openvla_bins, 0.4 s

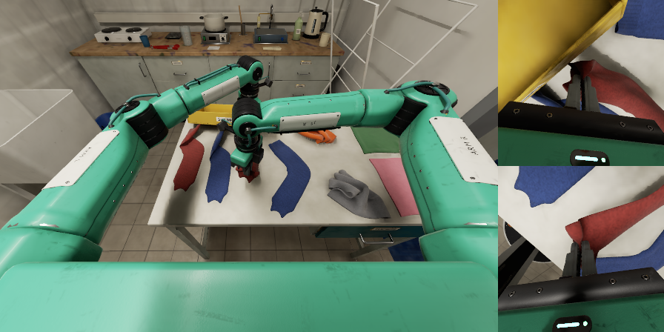R -5 16 552, 0 61 79, 47 -70 54, 4. L 2 -188 711, 0 62 78, 44 70 -56, 4. Base. Head 0 52. Camera 1425, 0 -62 -79

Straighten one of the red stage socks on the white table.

142 131 137 128 128 128 3 142 132 137 128 128 128 3 128 128 128 128 128
